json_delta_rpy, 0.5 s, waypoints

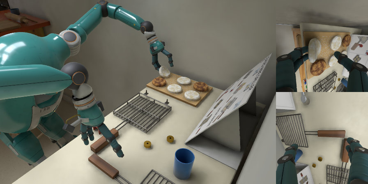R 551 -192 114, 27 -2 -96, -93 24 -27, 126, tips 0 -75 146, 12 74 147, -12 74 147. L 537 473 72, 57 -14 -81, 78 -20 59, 65, tips 0 41 145, 12 -41 147, -12 -41 147. Base. Camera 832 -554 608, -34 76 -56, 91 41 0

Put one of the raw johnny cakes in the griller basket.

{"right": {"position": {"x": -0.1, "y": 0.0, "z": 0.0}, "thumb": {"thumb_x": 0.0, "thumb_y": 0.1, "thumb_z": 0.0}, "index": {"index_x": 0.0, "index_y": -0.1, "index_z": 0.0}, "middle": {"middle_x": 0.0, "middle_y": -0.1, "middle_z": 0.0}}, "left": {"position": {"x": 12.5, "y": -3.4, "z": 8.0}, "rotation": {"roll": 3.1, "pitch": 12.7, "yaw": 0.1}, "grip": 0.23, "thumb": {"thumb_x": 0.0, "thumb_y": -15.9, "thumb_z": 0.1}, "index": {"index_x": 0.0, "index_y": 16.7, "index_z": 0.1}, "middle": {"middle_x": 0.0, "middle_y": 16.6, "middle_z": 0.1}}, "base": {"forward": 0.1, "left": -0.1, "turn_left": 0.0}}
